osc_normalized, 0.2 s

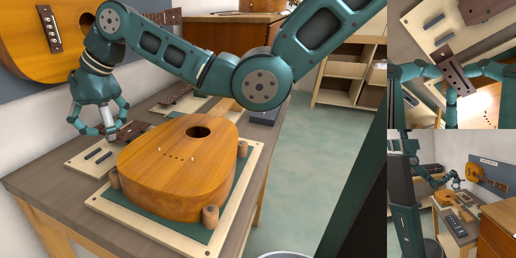R 522 -279 84, 0 -1 -100, -97 25 0, 36, tips 0 -26 135, 25 14 137, -22 12 135. Base. Camera 457 192 343, -25 -83 -50, -95 30 -2

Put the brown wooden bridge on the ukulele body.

[-0.168, 0.155, 0.088, 0.000, 0.000, 0.000, 0.71, 0.000, 0.000, 0.000, 0.000, 0.000, 0.000, 0.000, 0.000, 0.000, 0.000, 0.000, 0.000]
